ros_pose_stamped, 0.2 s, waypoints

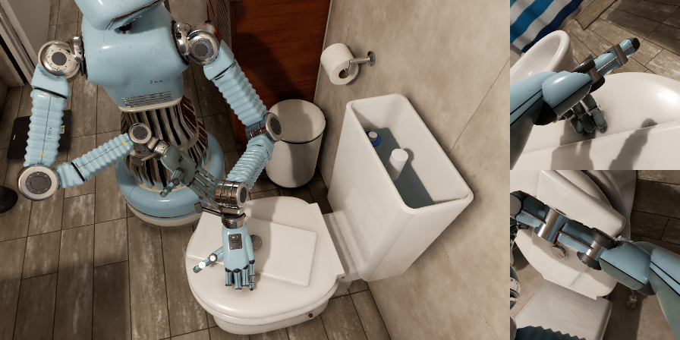R 422 146 167, 51 77 38, 21 31 -93, 108, tips 123 35 39, 30 204 87, 4 217 92, -19 206 87, -43 176 76. L 652 159 41, -26 2 -97, -96 9 26, 0, tips 112 -93 55, 25 -105 126, 6 -110 125, -11 -116 122, -30 -152 106. Camera 1095 115 1083, -59 14 -80, 23 97 1
right_pose: {position: {x: 0.4219, y: 0.1460, z: 0.1669}, orientation: {x: -0.534, y: 0.162, z: -0.241, w: 0.794}}
right_gripper: {position: 0.1080}
right_thumb: {thumb_x: 0.1233, thumb_y: 0.0345, thumb_z: 0.0392}
right_index: {index_x: 0.0295, index_y: 0.2041, index_z: 0.0867}
right_middle: {middle_x: 0.0045, middle_y: 0.2174, middle_z: 0.0917}
right_ring: {ring_x: -0.0193, ring_y: 0.2062, ring_z: 0.0874}
right_little: {little_x: -0.0426, little_y: 0.1763, little_z: 0.0760}
left_pose: {position: {x: 0.6520, y: 0.1594, z: 0.0414}, orientation: {x: 0.666, y: -0.734, z: -0.095, w: 0.089}}
left_gripper: {position: 0.0000}
left_thumb: {thumb_x: 0.1123, thumb_y: -0.0925, thumb_z: 0.0551}
left_index: {index_x: 0.0250, index_y: -0.1048, index_z: 0.1262}
left_middle: {middle_x: 0.0055, middle_y: -0.1099, middle_z: 0.1245}
left_ring: {ring_x: -0.0106, ring_y: -0.1158, ring_z: 0.1220}
left_little: {little_x: -0.0300, little_y: -0.1518, little_z: 0.1063}

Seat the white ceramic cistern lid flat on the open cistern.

right_pose: {position: {x: 0.4223, y: 0.1462, z: 0.1666}, orientation: {x: -0.534, y: 0.162, z: -0.241, w: 0.794}}
right_thumb: {thumb_x: 0.1233, thumb_y: 0.0340, thumb_z: 0.0391}
right_middle: {middle_x: 0.0045, middle_y: 0.2175, middle_z: 0.0916}
right_ring: {ring_x: -0.0192, ring_y: 0.2063, ring_z: 0.0873}
right_little: {little_x: -0.0425, little_y: 0.1763, little_z: 0.0760}
left_pose: {position: {x: 0.6511, y: 0.1597, z: 0.0423}, orientation: {x: 0.666, y: -0.734, z: -0.098, w: 0.092}}
left_gripper: {position: 0.0004}
left_thumb: {thumb_x: 0.1124, thumb_y: -0.0925, thumb_z: 0.0552}
left_index: {index_x: 0.0251, index_y: -0.1057, index_z: 0.1269}
left_middle: {middle_x: 0.0062, middle_y: -0.1114, middle_z: 0.1262}
left_ring: {ring_x: -0.0105, ring_y: -0.1156, ring_z: 0.1220}
left_little: {little_x: -0.0280, little_y: -0.1541, little_z: 0.1042}
